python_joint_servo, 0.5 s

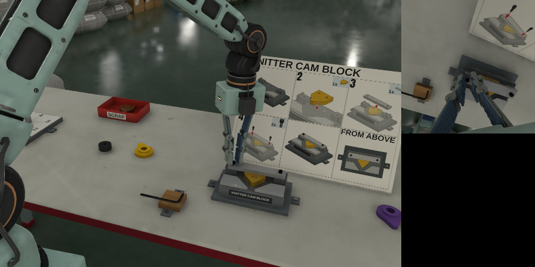R joints 13 38 -26 89 18 58 -75, 491 -282 84, -2 0 -100, 50 -86 -1, 14. Torso joints 287. Base. Camera -229 -340 530, 86 17 -48, 21 -98 3
arm.servo_j([0.234, 0.667, -0.451, 1.550, 0.314, 1.016, -1.302])
arm.gripper.move(0.014)
torso.move(0.287)
base.move(0.000, 0.000, 0.000)

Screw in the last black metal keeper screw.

arm.servo_j([0.242, 0.632, -0.452, 1.612, 0.307, 0.972, -1.319])
arm.gripper.move(0.013)
